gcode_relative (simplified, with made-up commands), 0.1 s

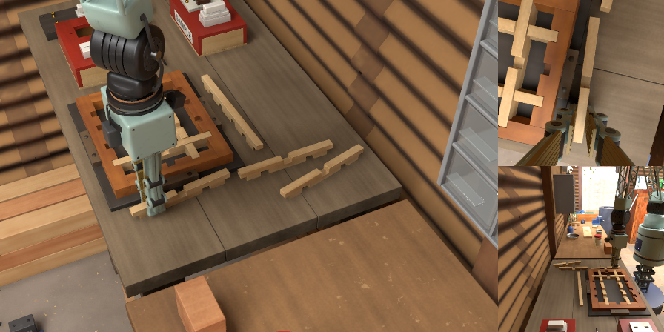R 461 376 30, 0 0 -100, 10 -99 0, 15. Camera 282 -473 955, 29 65 -70, 91 -41 -1

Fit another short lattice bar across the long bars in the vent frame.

G91 G1 X0.3 Y-4.4 Z1.6 A0.0 B0.0 C0.0 S0.5
